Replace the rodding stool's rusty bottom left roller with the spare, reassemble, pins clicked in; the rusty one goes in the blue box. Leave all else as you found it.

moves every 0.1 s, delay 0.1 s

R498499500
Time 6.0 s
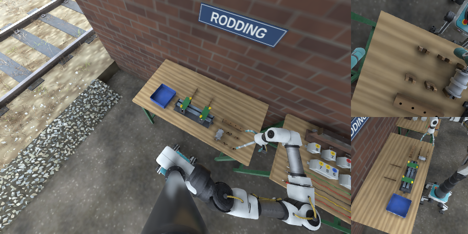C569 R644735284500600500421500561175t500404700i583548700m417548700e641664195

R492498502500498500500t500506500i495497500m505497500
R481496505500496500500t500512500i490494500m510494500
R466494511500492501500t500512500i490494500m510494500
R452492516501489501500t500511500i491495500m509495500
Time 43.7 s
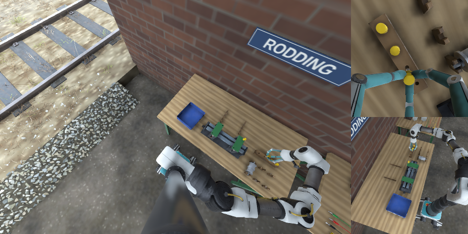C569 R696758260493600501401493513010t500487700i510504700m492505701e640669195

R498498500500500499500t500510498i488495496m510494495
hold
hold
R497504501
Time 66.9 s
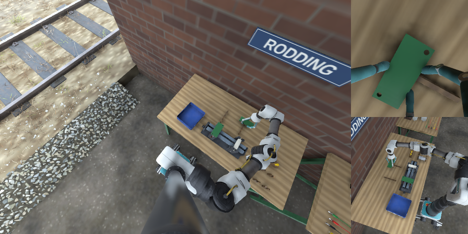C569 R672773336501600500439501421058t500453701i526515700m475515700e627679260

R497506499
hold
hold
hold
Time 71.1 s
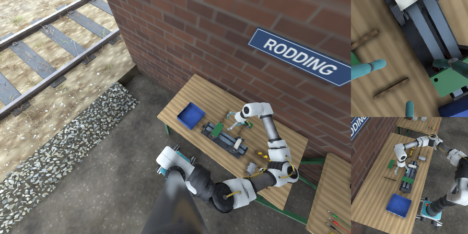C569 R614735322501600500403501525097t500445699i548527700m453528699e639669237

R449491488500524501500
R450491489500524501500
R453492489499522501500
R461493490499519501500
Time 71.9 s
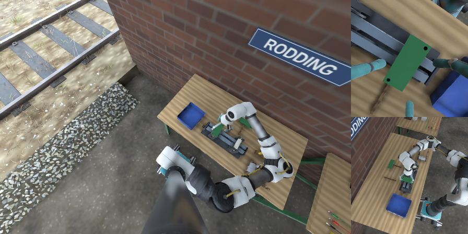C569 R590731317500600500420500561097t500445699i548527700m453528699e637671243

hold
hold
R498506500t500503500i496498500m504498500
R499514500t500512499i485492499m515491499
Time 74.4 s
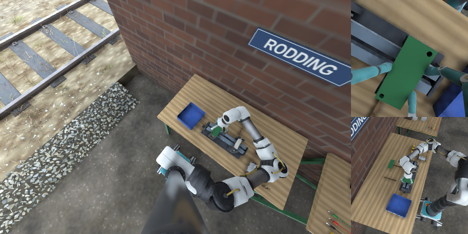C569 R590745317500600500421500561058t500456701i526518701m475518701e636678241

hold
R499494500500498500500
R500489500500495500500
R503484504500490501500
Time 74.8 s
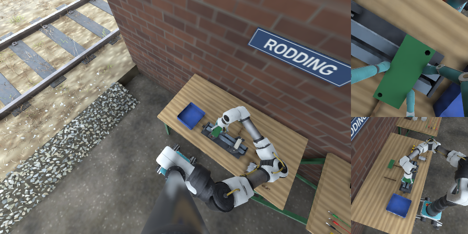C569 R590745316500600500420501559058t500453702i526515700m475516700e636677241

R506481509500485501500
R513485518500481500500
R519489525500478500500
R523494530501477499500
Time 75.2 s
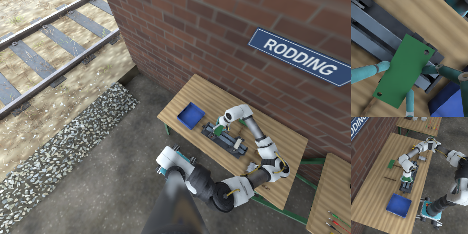C569 R593741320500600500411500546058t500453702i526515700m475515700e636674244

R525496531501476499500
R525497531501476499500
R525497531500476499500
R526498531500477499500
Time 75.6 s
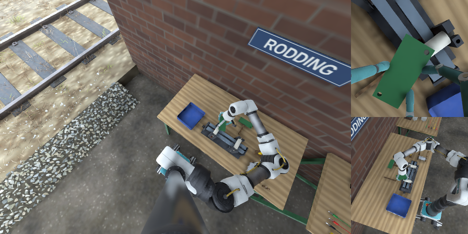C569 R602740330499600500402500520058t500453702i526515700m475515700e635672249

R525501531500477499500
R524506530501477499500
R523510529501476500500
R522515527501476499500
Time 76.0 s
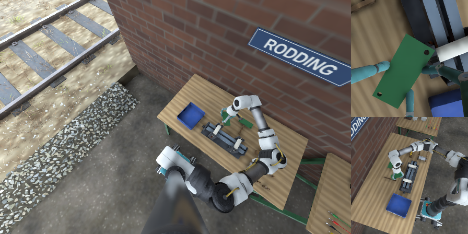C569 R611742340499600500400499493058t500453702i526515700m475515700e632671255

R521518526501476499500
R520520525501476499500
R520521525501476499500
R520521525501476499500
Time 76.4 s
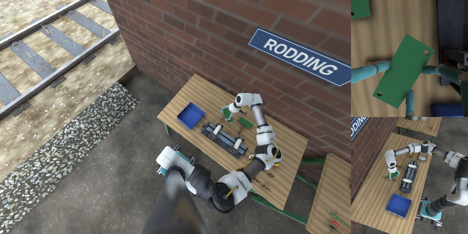C569 R618748349499600500406499466058t500453702i526515700m475515700e628673261

R521521525500477499500
R520521525500477499500
R520521525501477499500
R519521524501477499500
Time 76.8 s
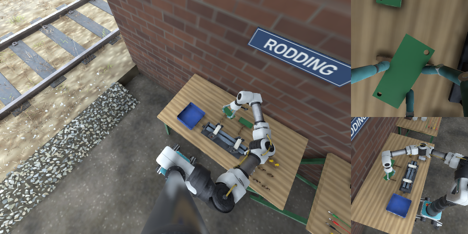C569 R625757358499600499419499442058t500453702i526515700m475515700e621675270

R519519523501478499500
R515516519501481499500
R511511515501486499500
R506505508501491499500
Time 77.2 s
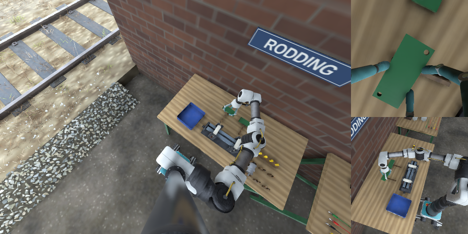C569 R632764365499600499435499424058t500453702i526515700m475515700e612676280

hold
hold
R498497499
hold
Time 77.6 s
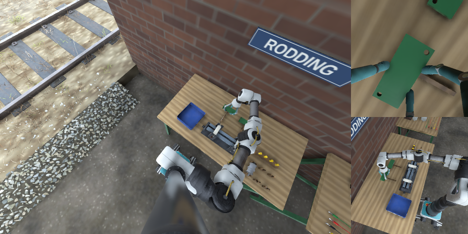C569 R634765367499600500439500421058t500453702i526515700m475515700e611676281

hold
hold
hold
R498496498
hold
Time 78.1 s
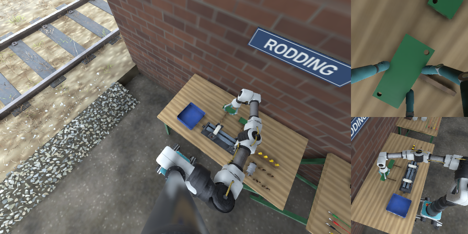C569 R633765367500600500439500421058t500453702i526515700m475515700e611676281

hold
R498497498
hold
hold
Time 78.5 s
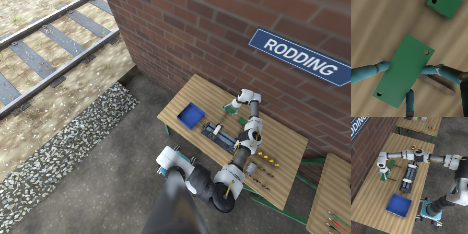C569 R633765366500600500439500421058t500453702i526515700m475515700e611676281

hold
R497507497501500499500
R497516496502501498500
R497522496
R497520498
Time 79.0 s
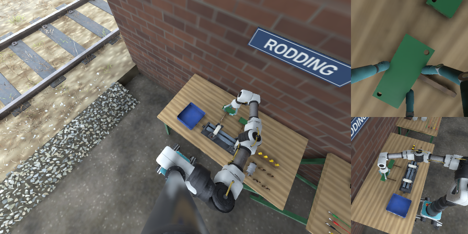C569 R633769366501600501439501421058t500453702i526515700m475515700e612678279

R497515499
R497509500
hold
R499499499
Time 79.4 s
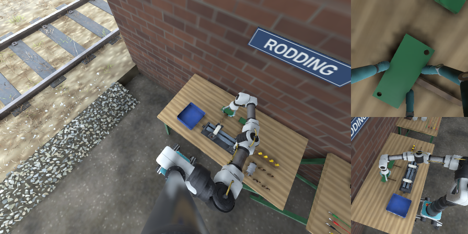C569 R633775366501600501439502421058t500453702i526515700m475515700e610680280

hold
hold
R498499499t500513498i501500499m498500499
Rt500504500i501500500m499500500
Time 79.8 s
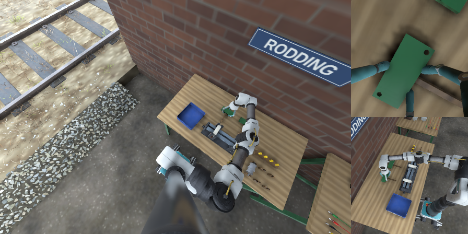C569 R633775366501600502439502421060t500453702i526517700m474517700e610680280

Rt500499500
Rt500498500i500498500m500498500
Rt500498500i501498500m499498500
Rt500498500i502499500m498499500
Rt500495500i507502500m493502500
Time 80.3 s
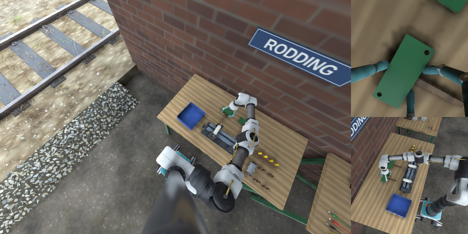C569 R633775366501600502439502421063t500450702i527518700m473518700e610681280

Rt500489498i517508499m483508499
Rt500486498i522511499m478511499
Rt500492498i515508499m485508499
R498497499t500499499i506503500
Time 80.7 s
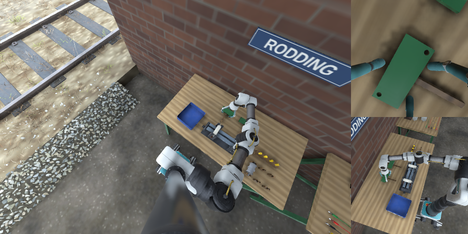C569 R633775366501600502439502421099t500438700i546526700m455526700e610681280

R498487499t500503500
R498477498500502500500t500504500i499500500m501500500
R496468495500508500500t500504500
R493465491500515500500t500505500
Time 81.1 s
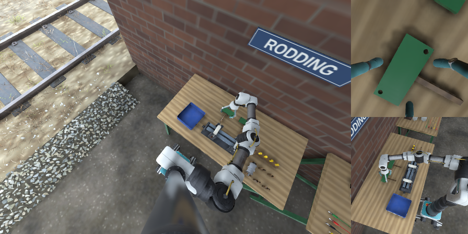C569 R633769366501600502436502423100t500441700i548528700m452528699e613678278

R488466485500520501500
R483468480500522501500
R479470476499523501500
R477472474499524501500
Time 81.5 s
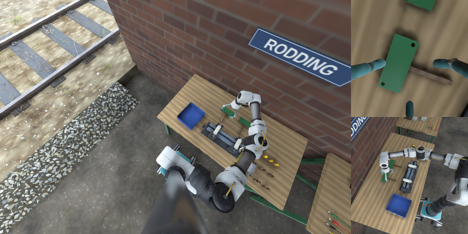C569 R629760361501600502422502437098t500444700i548528700m452528700e622675270

R476473473499524501500
R477473473499524501500
R477473473500524500500
R476473472499524500500
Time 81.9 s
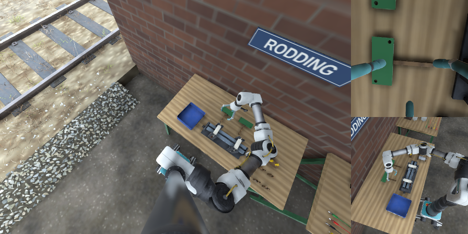C569 R622751353501600501408501461098t500444700i548528700m452528700e628672262

R476475472499524501500
R476477472499524501500
R475480471499524501500
R474482470500524501500
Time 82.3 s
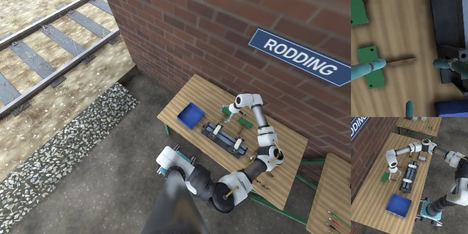C569 R615743344501600501401501488098t500444700i548528700m452528700e632671255

R474485469500524501500
R473489469500524501500
R472492468499523501500
R472495467499523501500
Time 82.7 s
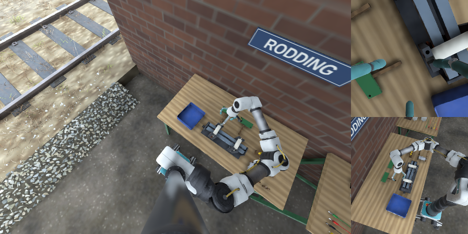C569 R606739334501600501401501516098t500444700i548528700m452528700e635671248

R471497467499523501500
R472499467499524500500
R472501468499524500500
R475503471499522500500
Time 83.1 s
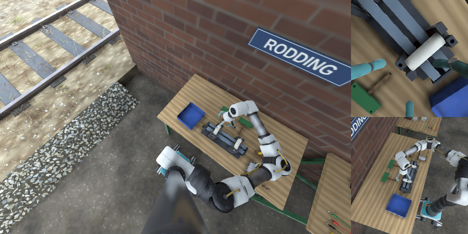C569 R597738323501600501409500541098t500444700i548528700m452528700e637673243

R480506478500518501500e503505487
R487509485500514501500
R493508493
hold
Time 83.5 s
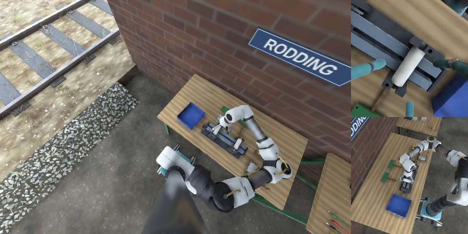C569 R591741316500600501419500559098t500444700i548528700m452528700e638675240

R498501499499501500500
hold
hold
hold
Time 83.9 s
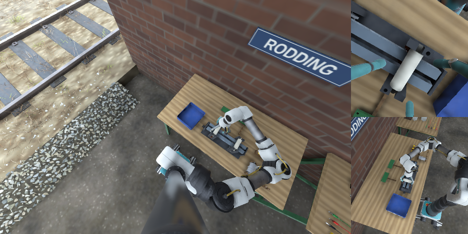C569 R591742315500600500421500561098t500444700i548528700m452528700e637675240

hold
R498499501
R499500502
hold
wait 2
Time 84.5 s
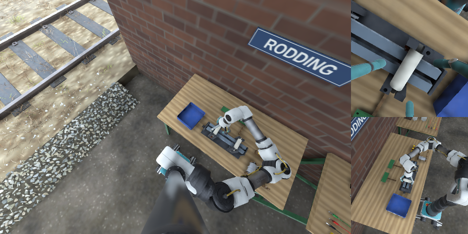C569 R591742316500600500421500561098t500444700i548528700m452528700e637675240

hold
Rt500505500i495497500m505497500
R498500499t500510500i490494500m509494500
R499501499t500511500i490494500m510494500
R499502499t500512500i490494500m510494500
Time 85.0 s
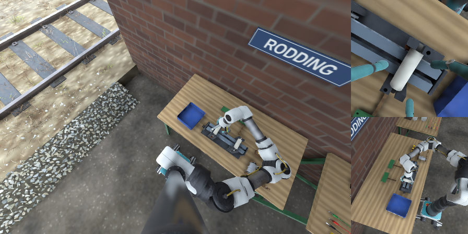C569 R591742316500600500420500561079t500453700i539523700m460523700e637675240

R499502500t500512500i490494500m510494500
Rt500503499i496498499m504498499
R498501500t500507498i490494498m510494498
R498501500t500503500i497499500m503498500
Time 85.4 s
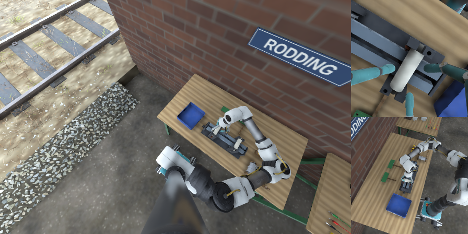C569 R591743316500600500421500561060t500462699i531518699m469518699e637675240

R498502500t500505500i496498500m504498500
R499502500t500500501i502501501m498501501
R499502500
R499502499
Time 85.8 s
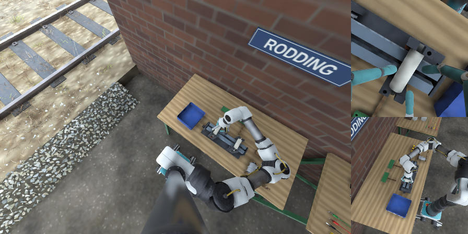C569 R591744316500600500421500561054t500466700i529516699m471517699e637676240

hold
R498502499t500501500
R498503500
R498506500
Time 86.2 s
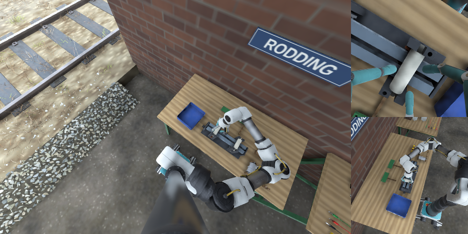C569 R591745315500600500421500561054t500467700i529517699m471517699e637676240

R499513500
R499520500
R500520499
R501516498
